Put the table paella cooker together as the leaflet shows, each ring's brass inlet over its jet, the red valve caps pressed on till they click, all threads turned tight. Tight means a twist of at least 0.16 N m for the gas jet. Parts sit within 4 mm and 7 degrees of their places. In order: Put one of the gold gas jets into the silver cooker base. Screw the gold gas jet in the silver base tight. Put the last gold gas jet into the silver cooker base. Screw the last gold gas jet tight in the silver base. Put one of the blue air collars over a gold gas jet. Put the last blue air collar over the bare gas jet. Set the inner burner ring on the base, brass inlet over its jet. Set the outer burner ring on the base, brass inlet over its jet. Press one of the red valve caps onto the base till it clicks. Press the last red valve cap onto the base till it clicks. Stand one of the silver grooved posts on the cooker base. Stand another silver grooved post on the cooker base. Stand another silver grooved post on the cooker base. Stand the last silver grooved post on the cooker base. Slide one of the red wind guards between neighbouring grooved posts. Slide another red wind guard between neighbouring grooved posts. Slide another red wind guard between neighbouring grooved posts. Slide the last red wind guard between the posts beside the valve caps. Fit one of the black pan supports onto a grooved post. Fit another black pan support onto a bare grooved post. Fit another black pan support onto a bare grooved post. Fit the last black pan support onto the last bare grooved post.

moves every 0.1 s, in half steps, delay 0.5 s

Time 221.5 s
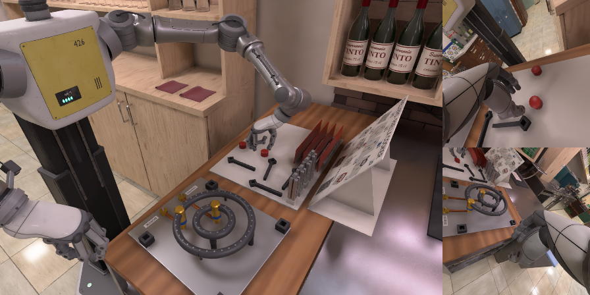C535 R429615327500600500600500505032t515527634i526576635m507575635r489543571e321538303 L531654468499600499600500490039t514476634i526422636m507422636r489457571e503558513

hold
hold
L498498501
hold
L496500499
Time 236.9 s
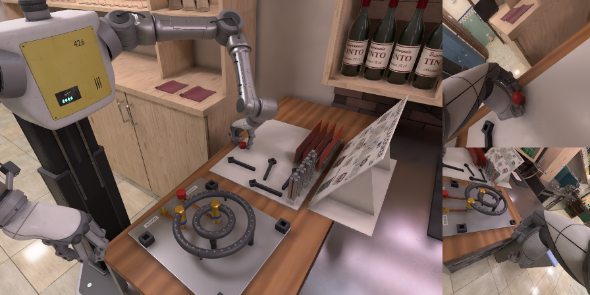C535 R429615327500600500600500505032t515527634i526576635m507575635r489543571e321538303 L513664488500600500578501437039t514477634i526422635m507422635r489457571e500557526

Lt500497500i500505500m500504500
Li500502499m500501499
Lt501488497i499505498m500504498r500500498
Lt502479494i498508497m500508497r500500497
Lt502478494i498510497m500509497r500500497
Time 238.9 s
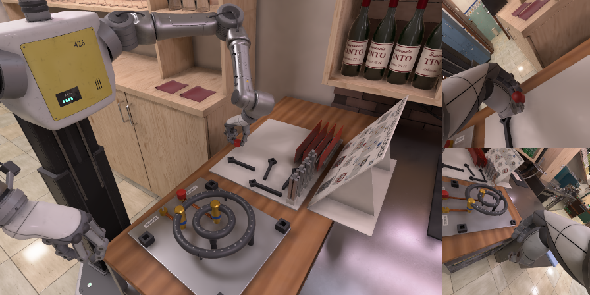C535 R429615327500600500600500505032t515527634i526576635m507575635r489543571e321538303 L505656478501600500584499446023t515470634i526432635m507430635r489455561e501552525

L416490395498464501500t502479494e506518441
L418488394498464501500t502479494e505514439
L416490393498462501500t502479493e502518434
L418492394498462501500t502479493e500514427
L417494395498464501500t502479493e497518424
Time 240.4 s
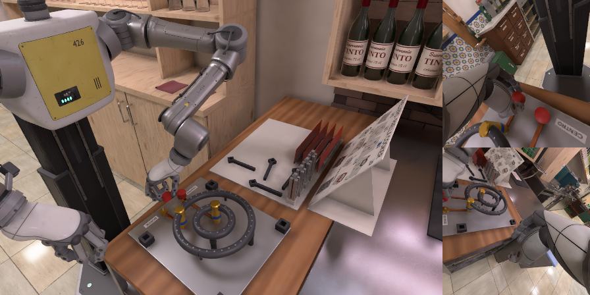C535 R429615326500600500600500505032t515527634i526576635m507575635r489543571e321538303 L448652401500600501595500531023t515470634i526432635m507430635r489453560e502560477

hold
hold
hold
hold
L499502502
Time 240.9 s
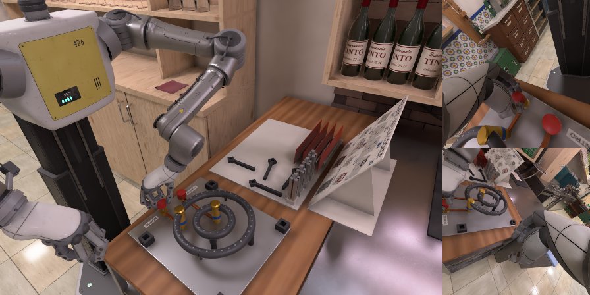C535 R429615327500600500600500505032t515527634i526576635m507575635r489543571e321538303 L445655397500600500594500535023t515470634i526432635m507430635r489453560e501563474

L499506502
L499510502502500499500
L500510500
L500510500
L498510501
L497510503500500500500
L499510504
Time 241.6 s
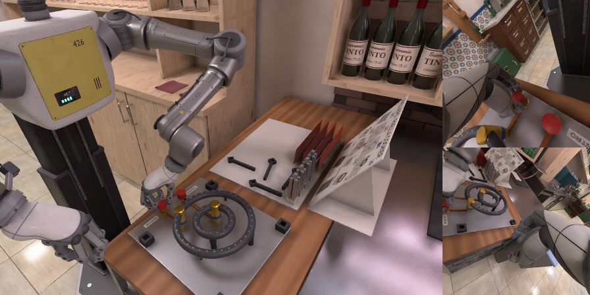C535 R429615327500600500600500505032t515527634i526576635m507575635r489543571e321538303 L445656397500600499594500535023t515470634i526432635m507430635r489453560e501564474

L499510502
L499510502
L499510502
L499512502
L499512502
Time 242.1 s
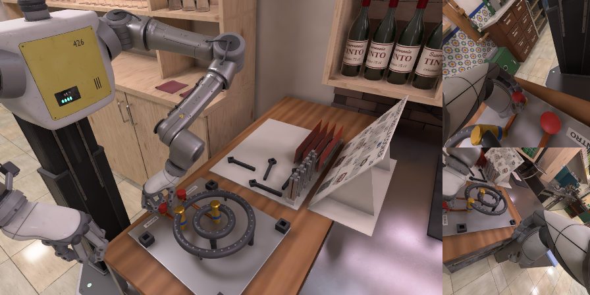C535 R429615327500600500600500505032t515527634i526576635m507575635r489543571e321538303 L445659397501600501593499535023t515470634i526433635m507430635r489453560e500565473

L499500502
hold
hold
L499500502
hold
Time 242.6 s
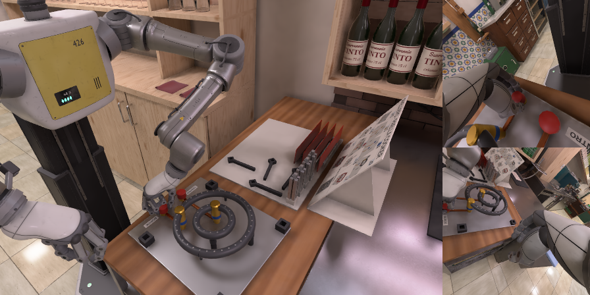C535 R429615327500600500600500505032t515527634i526576635m507575635r489543571e321538303 L445660397501600501593499536022t515470634i526433635m507431634r489453560e500567472

hold
L499498502
hold
hold
hold
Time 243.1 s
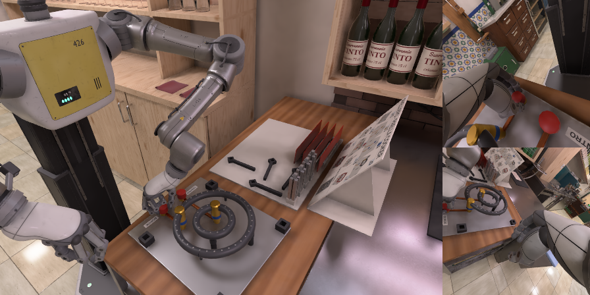C535 R429615327500600500600500505032t515527634i526576635m507575635r489543571e321538303 L446660397500600501593499536022t515470634i526433635m507431635r489453560e500567473

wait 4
Lt505478493i497510497m499510497
Lt502488497i498506498m499505498
Lt500499500i500501500m500501500
Lt500501500i501500500m501500500
Li501499500m501499500
Lt500500499
Lt500501500i500499500m500499500
Lt499504500i500496500m500496500
Lt499505500i499492499m499494499r500502505
Lt500503500i499493500m499496500
Lt500500501i499497500r500501506
L499488504t500499500r500501506
L499468504t500499500r500501505
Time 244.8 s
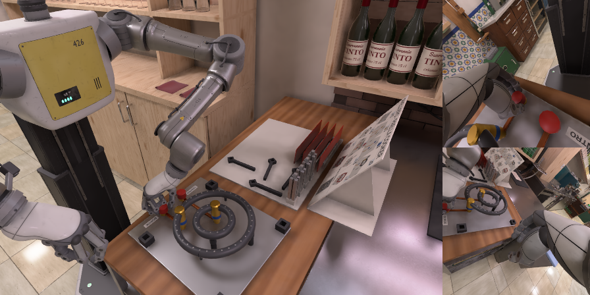C535 R429615327500600500600500505032t515527634i526576635m507575635r489543571e321538303 L446660397500600501593499536027t515473634i527430635m508428635r489453560e500567473

L512448503500492500500r500501504
L540434507500474500500r500501502
L572430510500456500500e520438562
L594436514500444500500
L606446514500438500500
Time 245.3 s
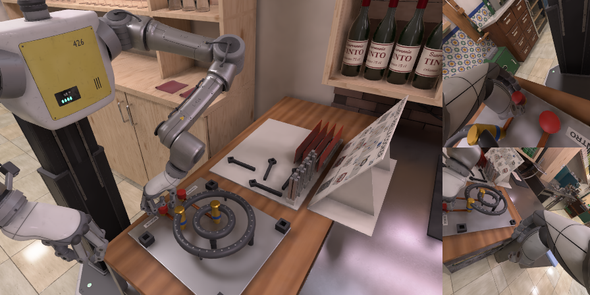C535 R429615327500600500600500505032t515527634i526576635m507575635r489543571e321538303 L446660397500600501593499535037t514476634i526423635m507423635r489455567e500566473

L611460513500434500500
L608470514500432500500
L608476514498432499500
L608482514498434499500
L608486514498434499500
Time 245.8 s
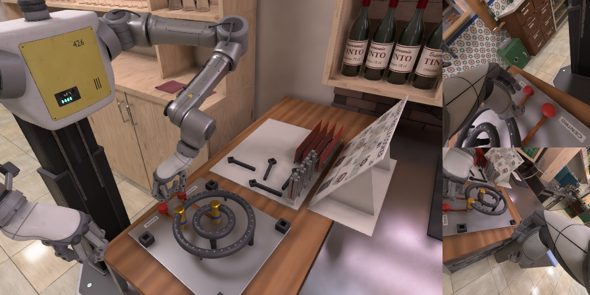C535 R429615327500600500600500505032t515527634i526576635m507575635r489543571e321538303 L458644398501600501581499559036t514476634i526424635m507423635r489457571e504553485

L610490515499434498500
L609490512499434498500
L611492513499432498500
L609492512501432498500
L610492515501432498500
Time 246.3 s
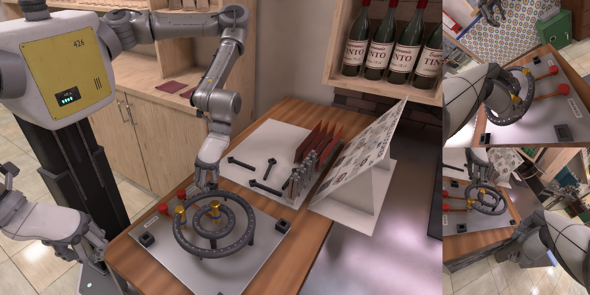C535 R429615327500600500600500505032t515527634i526576635m507575635r489543571e321538303 L486636401499600501534499594036t514476634i526424635m507423635r489457571e505549504

L611492513499434498500e497526495
L607492512499434498500e500520485
L601492512501436496500
L588494511501444496500
L573494508501456496500
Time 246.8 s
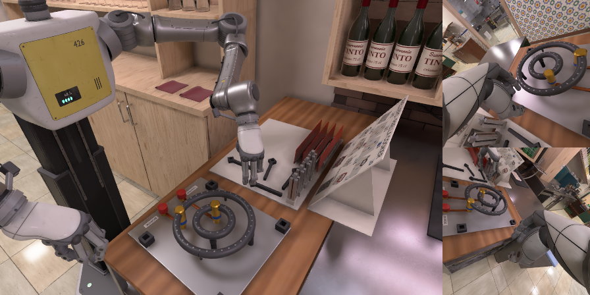C535 R429615327500600500600500505032t515527634i526576635m507575635r489543571e321538303 L515634404499600501476499597036t514476634i526424635m507423635r489457571e503558513

L550502506501468498500
L530506504501480498500
L513510504501490498500
L503508503
L499506502
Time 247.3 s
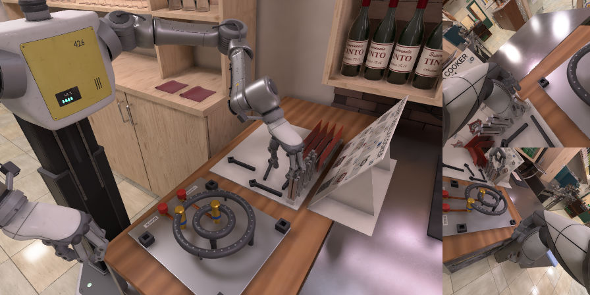C535 R429615327500600500600500505032t515527634i526576635m507575635r489543571e321538303 L541632407499600500428499570036t514476634i526424635m507423635r489457571e503562511

hold
hold
hold
L499514504500502500500
L498530506
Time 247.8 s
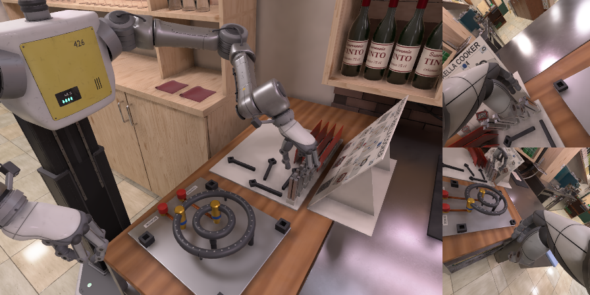C535 R429615327500600500600500505032t515527634i526576635m507575635r489543571e321538303 L549633408500600500418500557036t514476634i526424635m507423635r489457571e503565507

L498538506
L499532502498502499500
L499524502
L499516504
L498508501
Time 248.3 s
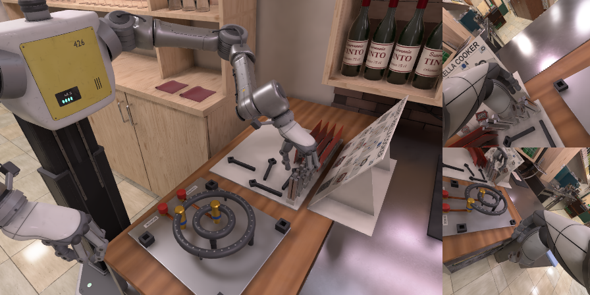C535 R429615327500600500600500505032t515527634i526576635m507575635r489543571e321538303 L549634408500600500418500557036t514476634i526424635m507423635r489457571e503566507

hold
L499500502
hold
hold
hold
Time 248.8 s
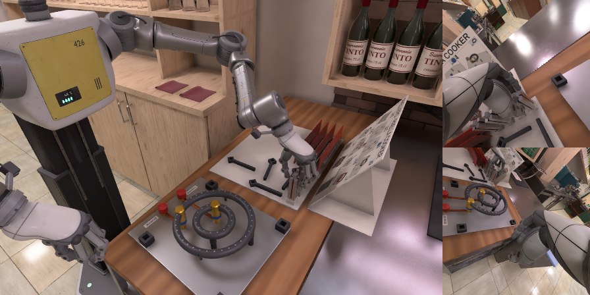C535 R429615327500600500600500505032t515527634i526576635m507575635r489543571e321538303 L549642408500600500419500558036t514476634i526424635m507423635r489457571e502571507

Lt501497500i500503500m500503500
Lt501495500i500504500m500505500
Li500504500m500505500
Lt501496500i500504500m500505500
Lt501496500i500504500m500505500
Li500505500m500505500
Lt500501500i500505500m500505500
Lt500500499i499500500m500501500
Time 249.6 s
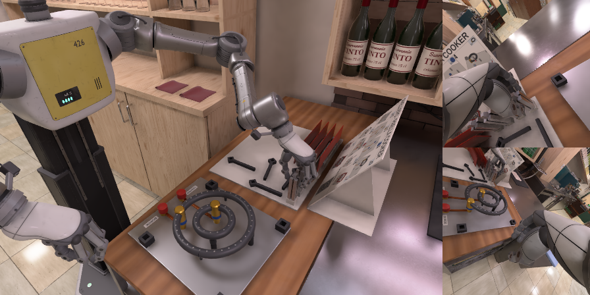C535 R429615327500600500600500505032t515527634i526576635m507575635r489543571e321538303 L549643408500600500419500558031t515473634i526426635m507426635r489457571e502571506

Lt501493498i499501499m500502498r500500499
Lt502485497i499503499m500504498r500500497
Lt502483496i499507498m499507497
Lt501485496i499508498r500500497
Lt501486496m499509496r500500497
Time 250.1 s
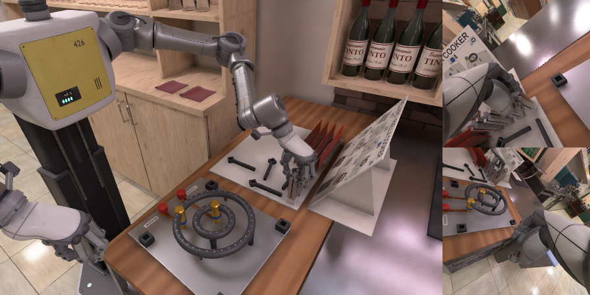C535 R429615327500600500600500505032t515527634i526576635m507575635r489543571e321538303 L549643408500600500419500558022t515470634i526432636m507432636r489457571e502571506

Lt501486496r500500497
Lt501486496m500508497r500500497
Lt501486496r500499497
Lt501486496r500499497
L499488504t501486496r500499497
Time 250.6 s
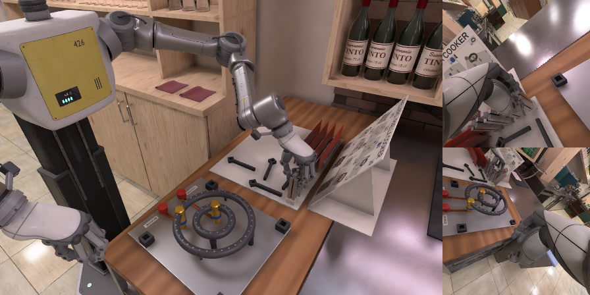C535 R429615327500600500600500505032t515527634i526576635m507575635r489543571e321538303 L549643408500600500419500558019t516467634i525432635m506432635r489457568e502571506

L499468504t501486496r500499498e504478499
L491448493t501486496r500499498e509464490
L479438473t500486496r500498499
L459446447t500486496
L441456421500502500500t500486496
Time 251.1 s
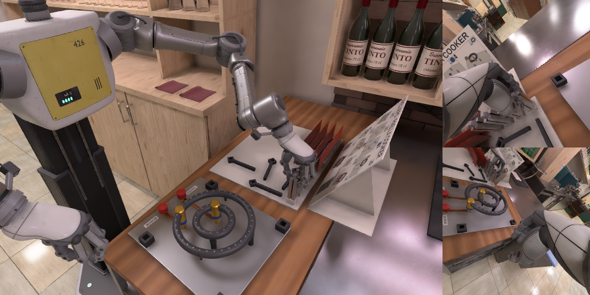C535 R429615327500600500600500505032t515527634i526576635m507575635r489543571e321538303 L549643408500600500419500558019t516467634i525432635m507432635r489456563e502571506

L432466404t500486496
L427470398500502500500t500486496e499494408
L425468398500504500500t500486496
L425470400t500486496
L425472400500502500500t500486496
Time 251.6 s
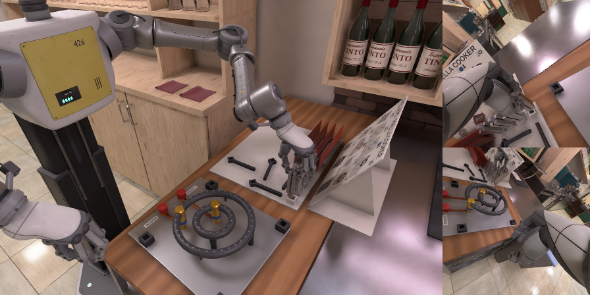C535 R429615327500600500600500505032t515527634i526576635m507575635r489543571e321538303 L546632403500600499419500558019t516467634i525432635m507432635r489453560e503565504

L427474400500502500500t500486496e478494396
L425484398t500486496e470494394
L427494398498504499500t500486496e463502396
L425508398t500486496e453514395
L427522400t500486496e443520392
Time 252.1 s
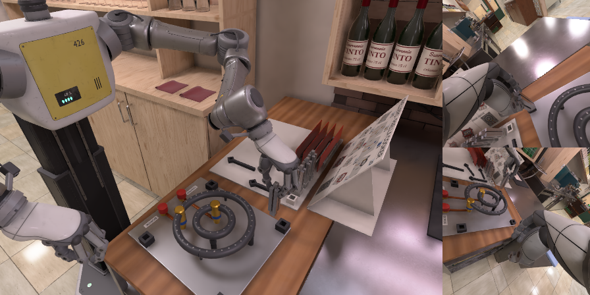C535 R429615326500600500600500505032t515527634i526576635m507575635r489543571e321538303 L528625377500600500420500560019t516467634i525432635m507432635r489453560e503564482

L429530407499502498500t500486496e437524399
L437534415t500486496e433526406
L447532431498502499500t500486496e438522424
L460528449498502499500t500486496
L476522468t500486496
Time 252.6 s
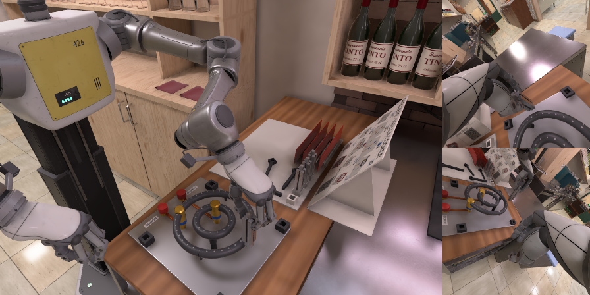C535 R429615326500600500600500505032t515527634i526576635m507575635r489543571e321538303 L509623350499600500421500562019t516467634i525432635m507432635r489453560e495564456

L489516487t500486496
L497510497t499486496
L499504502t499486496
L499502504t499486496
Lt499486496
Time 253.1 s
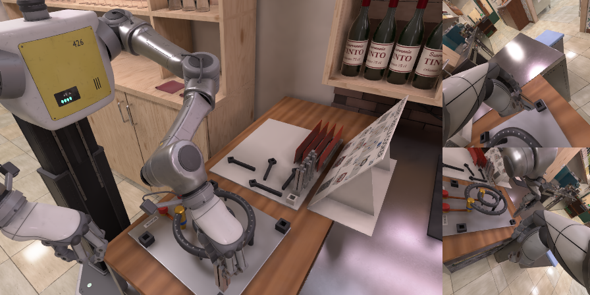C535 R429615326500600500600500505032t515527634i526576635m507575635r489543571e321538303 L494631329500600501422499563019t516467634i525432635m507432635r489453560e480569435

Lt499486496
Lt499486496
Lt499486496
Lt499486496
Lt499486496
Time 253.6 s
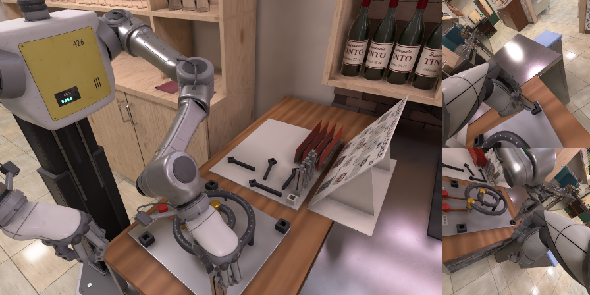C535 R429615327500600500600500505032t515527634i526576635m507575635r489543571e321538303 L493634326500600500423500563019t516468634i525432635m507432635r489453560e477571433

Lt499486496
Lt499486496
Lt499486496
Lt499486496
Lt499486496
Lt499486496
L499496504t499486496
Lt499486496
Lt499486496
Lt499486496
L499502504t498486496
L501506504t498486496
L501510504498502501500t498486496
L499508504t498486496
L499508504t498486496
L499506502t498486496
L499508502t498486496
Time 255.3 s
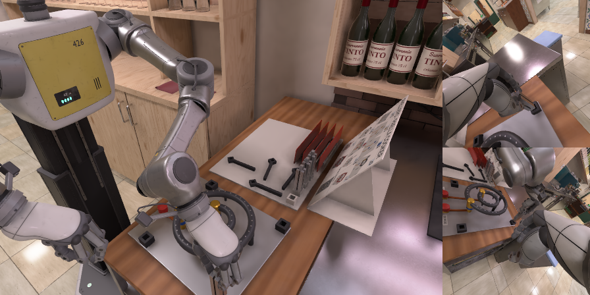C535 R429615327500600500600500505032t515527634i526576635m507575635r489543571e321538303 L493635326500600500423500563019t516468634i525432635m507432635r489453560e477571433

L498506501t498486496
L497506503t498486496
L499506502t498486496
L499508502t498486496
L498508501t498486496
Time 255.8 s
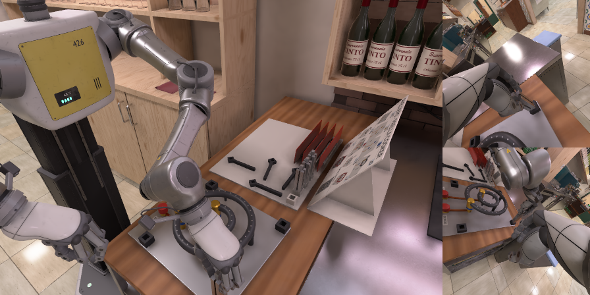C535 R429615327500600500600500505032t515527634i526576635m507575635r489543571e321538303 L494638326499600499423500564019t516468634i525432635m507432635r489453560e477573433

L497508503t498486496
L499504504t498486496
Lt498486496
Lt498486496
Lt498486496
